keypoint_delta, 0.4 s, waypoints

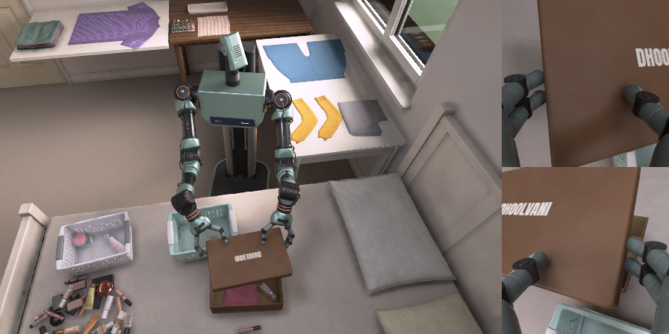R -149 1215 511, 52 64 -57, -84 27 -46, 80, tips 0 -49 145, 12 48 147, -12 48 146. L 99 1218 534, -20 80 -57, -96 -27 -3, 80, tips 0 50 145, 12 -48 147, -12 -48 147. Base. Camera 2131, 0 80 61, 100 0 0

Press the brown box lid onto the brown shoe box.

R503476487470503463486495500t500501500i500493500m500493501 L499476436493500521460493492t500500500i500506500m500507500 B500500500
